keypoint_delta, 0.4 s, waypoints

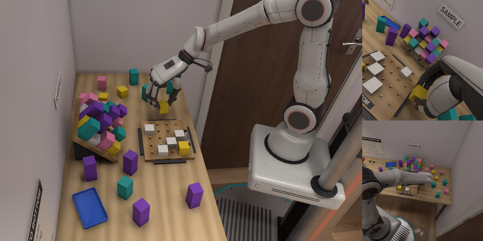R 25 796 1007, -1 100 -2, -93 -1 -37, 30, tips 21 41 176, 33 92 178, 8 91 178, -14 59 80, -31 59 72. Base. Camera 892, 8 66 75, 99 -12 0

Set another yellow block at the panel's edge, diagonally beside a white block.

R486504454486500488508499512t503532490i498484495m500483494r499502499l501500500 B500500500
